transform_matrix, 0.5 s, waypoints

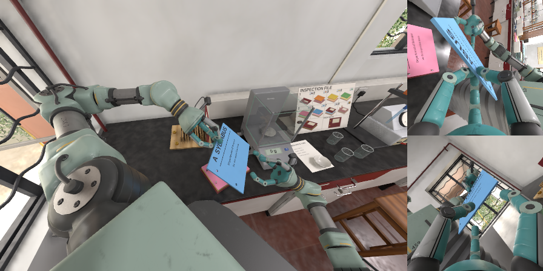R 444 99 1099, -36 81 47, -19 43 -88, 68, tips 0 -8 147, 51 29 147, -51 30 147. L 342 237 1184, 23 -81 -54, 22 -50 84, 0, tips 0 11 146, 4 -5 146, -6 -5 145. Base. Head 43 45. Camera 85 58 1528, 51 48 -71, 68 -73 0
right matrix: 0.914 -0.187 -0.361 0.444 0.407 0.429 0.807 0.099 0.004 -0.884 0.468 1.099; gripper: 0.068; thumb: 0.000 -0.008 0.147; index: 0.051 0.029 0.147; middle: -0.051 0.030 0.147
left matrix: 0.947 0.224 0.230 0.342 0.315 -0.498 -0.808 0.237 -0.067 0.838 -0.542 1.184; gripper: 0.000; thumb: 0.000 0.011 0.146; index: 0.004 -0.005 0.146; middle: -0.006 -0.005 0.145
base: 0.000 0.000 0.000
head: 0.750 0.787

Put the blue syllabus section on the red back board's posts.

right matrix: 0.910 -0.192 -0.368 0.418 0.415 0.427 0.803 0.155 0.003 -0.884 0.468 1.130; thumb: 0.000 -0.009 0.147; middle: -0.051 0.031 0.147
left matrix: 0.947 0.225 0.230 0.342 0.315 -0.497 -0.809 0.237 -0.067 0.838 -0.541 1.184; gripper: 0.024; thumb: 0.000 -0.013 0.131; index: -0.021 0.013 0.122; middle: 0.020 0.012 0.122
base: 0.000 0.000 -0.001
